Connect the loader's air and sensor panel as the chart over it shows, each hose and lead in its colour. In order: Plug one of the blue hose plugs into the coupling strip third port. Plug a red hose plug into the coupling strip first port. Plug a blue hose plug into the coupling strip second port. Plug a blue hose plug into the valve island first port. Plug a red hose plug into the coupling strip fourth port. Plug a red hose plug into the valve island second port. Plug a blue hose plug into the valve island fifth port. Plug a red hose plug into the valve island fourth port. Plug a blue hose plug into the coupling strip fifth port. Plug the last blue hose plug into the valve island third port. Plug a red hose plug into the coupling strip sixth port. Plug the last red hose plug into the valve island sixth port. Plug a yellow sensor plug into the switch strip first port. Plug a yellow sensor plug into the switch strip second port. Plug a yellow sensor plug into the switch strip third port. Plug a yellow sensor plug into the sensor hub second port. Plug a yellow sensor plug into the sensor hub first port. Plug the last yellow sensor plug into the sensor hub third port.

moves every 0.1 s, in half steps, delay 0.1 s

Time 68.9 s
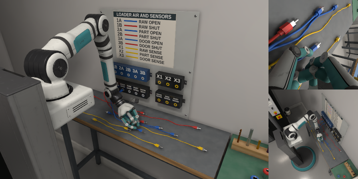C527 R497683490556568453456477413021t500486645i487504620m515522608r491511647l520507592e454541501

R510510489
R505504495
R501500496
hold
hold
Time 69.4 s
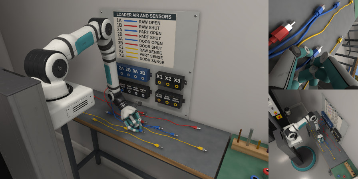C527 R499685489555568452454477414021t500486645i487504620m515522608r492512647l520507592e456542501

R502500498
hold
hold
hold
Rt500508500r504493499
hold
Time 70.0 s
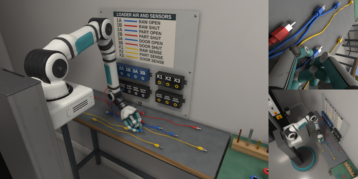C527 R499685489556568452454477414020t500486645i487504620m515522608r492512647l520507592e456542501

Rt500509499
Rt500512495
Rt500516490
R501500496t500516489
Rt500511492
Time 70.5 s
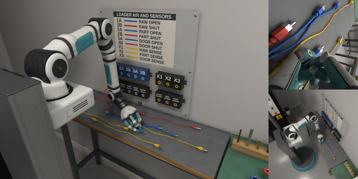C527 R499685489556568452454477414013t500497644i487504620m515522608r494512649l520507592e456542501

Rt500505495
Rt500500497
hold
hold
Rt500504496
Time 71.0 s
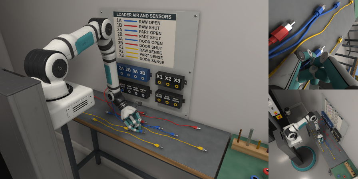C527 R499685489555568452454477414014t500495642i487504620m515522608r495512649l520507592e456543501

hold
Rt500495500r495501500
Rt500486503r491503501
Rt500486503r489502500
Rt500492501r489502500
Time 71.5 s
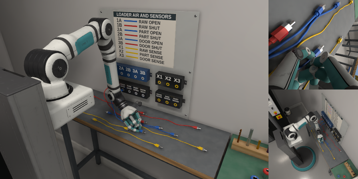C527 R499685489556568452454477414021t500486644i487504620m515522608r492512648l520507592e456542501

Rt500503498r489502500
Rt500506497r489502500
Rt500505498r491502501
Rt500503499r493502502
Rr496501503
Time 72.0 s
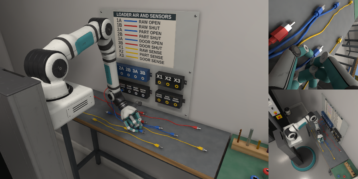C527 R499685489556568452454477414022t500487642i487504620m515522608r488513645l520507592e456542501

Rr501497502
Rr505494500
Rt500500501r506494500
Rr504498500
Rt500499501r501502501
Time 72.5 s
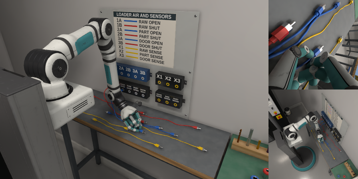C527 R499685489555568452454477414017t500488642i487504620m515522608r494508646l520507592e456543501

R500496498r498504501
R500492498t500501500r496504500
R498488500t500501499
R493486503
R491488507t500501499
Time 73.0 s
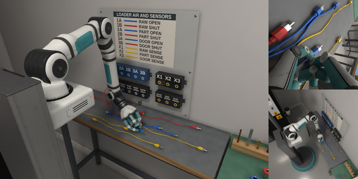C527 R498683490556568452454477414020t500489642i487504620m515522608r491513646l520507592e455541501

R493492503
hold
Rt500499501
hold
Rt500499502r501498500
Rt500498502
Rt500498502
hold
Rt500499501
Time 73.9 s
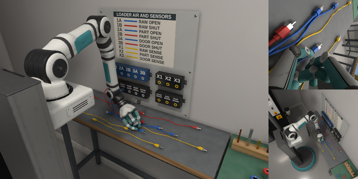C527 R497682490556568452454477414021t500486645i487504620m515522608r492511646l520507592e454540501

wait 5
R507500495500506500500
R511504492500510500500
R511508492502508500500
R509510491502506500500
R507508491500502500500
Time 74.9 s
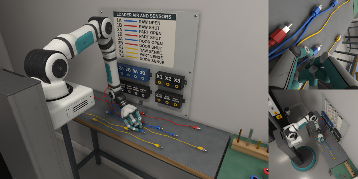C527 R499684489553568449449478417021t500486645i487504620m515522608r492511646l520507592e457542500

R505504493
hold
hold
hold
R502500498
hold
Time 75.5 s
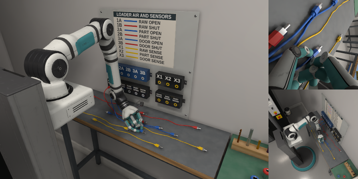C527 R500685489552568449449477417021t500486645i487504620m515522608r492511646l520507592e458543500

R501500496
Rr500500501
hold
Rr500501501
Rr499501501
Rr498502501
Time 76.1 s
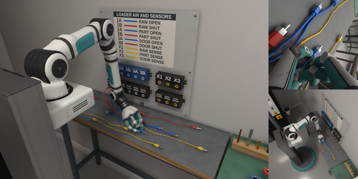C527 R500685488552568449449477417020t500486645i487504620m515522608r492511647l520507592e458543500

Rt500507500r501498501
Rt500508500r504493499
Rt500507499
Rt500510496r503491498
Rt500515491r504488495
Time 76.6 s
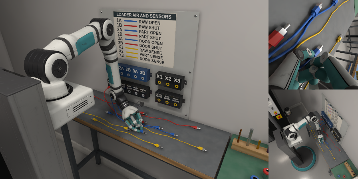C527 R500685488552568449449477417015t500492646i487504620m515522608r495510649l520507592e458543500

Rt500517489r505485492
Rt500514490r505483491
Rt500512491r504483491
Rt500511492
Rt500510493
